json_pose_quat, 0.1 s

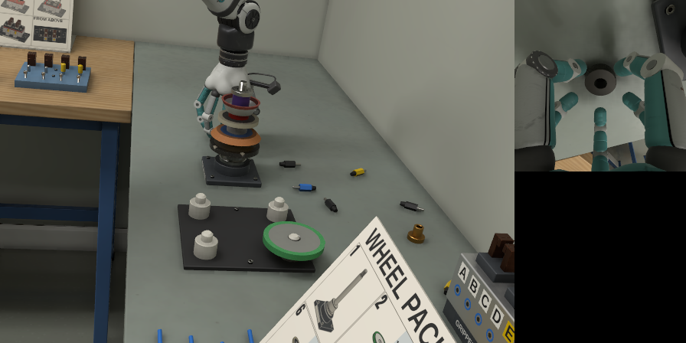R 730 195 861, 0 0 -100, -97 24 0, 62, tips 0 -39 146, 37 -12 146, 23 31 146, -22 31 146, -37 -12 146. Base. Camera 45 -884 1384, 53 73 -43, 84 -53 14
{"arm": {"position": [0.730, 0.195, 0.861], "rotation": [0.001, -0.618, 0.786, 0.000], "gripper": 0.062, "thumb": [0.000, -0.039, 0.146], "index": [0.037, -0.012, 0.146], "middle": [0.023, 0.031, 0.146], "ring": [-0.022, 0.031, 0.146], "little": [-0.037, -0.012, 0.146]}, "base": [0.000, 0.000, 0.000]}

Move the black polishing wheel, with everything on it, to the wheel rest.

{"arm": {"position": [0.730, 0.193, 0.897], "rotation": [0.001, -0.520, 0.854, -0.001], "gripper": 0.080, "thumb": [0.000, -0.049, 0.146], "index": [0.047, -0.015, 0.146], "middle": [0.028, 0.040, 0.146], "ring": [-0.029, 0.040, 0.146], "little": [-0.046, -0.015, 0.146]}}
